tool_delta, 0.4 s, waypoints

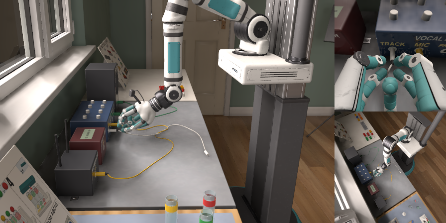R -173 561 1331, -80 60 -6, 44 65 62, 25, tips 0 -26 147, 23 -8 147, 8 12 147, 12 -17 93, -13 -5 147. Base. Camera 1357, 0 35 94, 100 -1 0

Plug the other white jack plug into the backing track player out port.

R458522412525467470499t500500500i500500500m500500500r500500500l500500500 B500500500
